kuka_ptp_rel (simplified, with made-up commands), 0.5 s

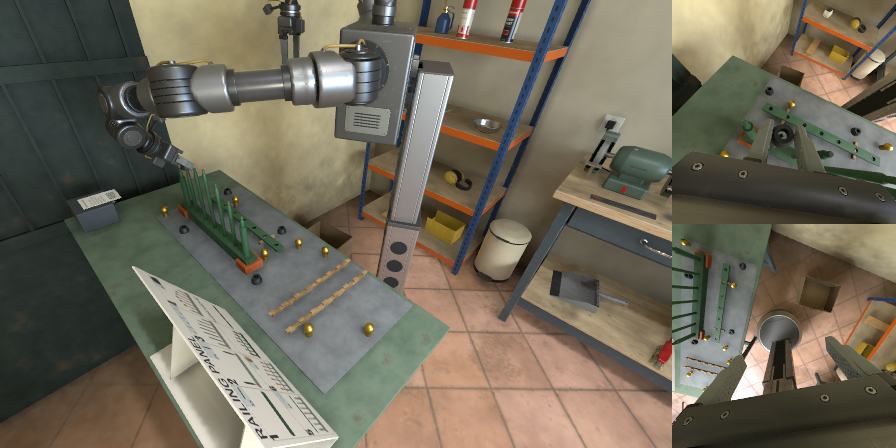R joints 156 17 -125 129 -41 42 -159, 361 -138 506, 0 0 -100, 0 -100 0, 110. L joints 86 30 -106 57 -61 50 18, 603 213 231, -20 -67 -72, -96 29 0, 29. Torso joints 904. Base. Camera -37 1026 710, 14 -79 -60, -98 -21 6

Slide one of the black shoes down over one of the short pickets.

R: PTP_REL {A1 0.01, A2 -0.02, A3 0.03, A4 0.01, A5 0.01, A6 0.01, A7 0.05}
L: PTP_REL {A1 -1.15, A2 -0.76, A3 -0.67, A4 -1.62, A5 0.87, A6 0.36, A7 -0.76}
L: GRIP(0.4)
